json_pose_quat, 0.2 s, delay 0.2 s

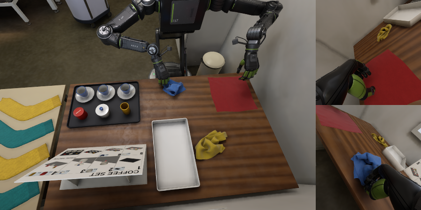R 425 -144 14, 3 2 -100, 91 42 4, 0, tips 16 42 122, 21 56 124, 4 56 124, -12 54 122, -27 56 109. L 494 296 122, 3 -1 -100, -100 -1 -3, 33, tips 15 -22 124, 21 -71 125, 4 -71 125, -13 -72 122, -27 -74 109. Base. Camera 987 -245 802, -44 5 -90, 9 100 1
{"right": {"position": [0.425, -0.144, 0.014], "rotation": [0.009, 0.537, 0.843, 0.018], "gripper": 0.000, "thumb": [0.016, 0.042, 0.122], "index": [0.021, 0.056, 0.124], "middle": [0.004, 0.056, 0.124], "ring": [-0.012, 0.054, 0.122], "little": [-0.027, 0.056, 0.109]}, "left": {"position": [0.494, 0.296, 0.122], "rotation": [0.007, -0.709, 0.705, -0.016], "gripper": 0.033, "thumb": [0.015, -0.022, 0.124], "index": [0.021, -0.071, 0.125], "middle": [0.004, -0.071, 0.125], "ring": [-0.013, -0.072, 0.122], "little": [-0.027, -0.074, 0.109]}, "base": [0.000, 0.000, 0.000]}

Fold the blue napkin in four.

{"right": {"position": [0.422, -0.145, 0.012], "rotation": [0.008, 0.536, 0.844, 0.017], "thumb": [0.017, 0.054, 0.117], "index": [0.020, 0.047, 0.121], "middle": [0.004, 0.053, 0.123], "ring": [-0.012, 0.052, 0.122], "little": [-0.027, 0.054, 0.109]}, "left": {"gripper": 0.034, "middle": [0.004, -0.072, 0.125]}}
